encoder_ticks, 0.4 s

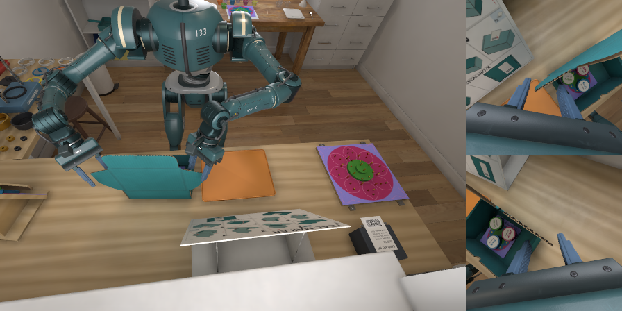R joints 51 53 -42 94 77 -73 -16, 559 -267 162, 39 38 -84, 69 -72 -1, 49. L joints 84 26 -80 84 80 -75 11, 568 47 197, 26 -28 -92, -73 -69 0, 50. Torso joints 363. Base. Camera 929 102 774, -59 9 -80, 7 100 6
2628,2652,1567,3116,2928,1213,1871,49,3008,2341,1141,3006,2957,1194,2177,50,363,0,0,2048

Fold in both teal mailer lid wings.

2601,2682,1575,3179,2928,1221,1907,0,3004,2359,1141,3069,2944,1189,2223,1,363,0,0,2048
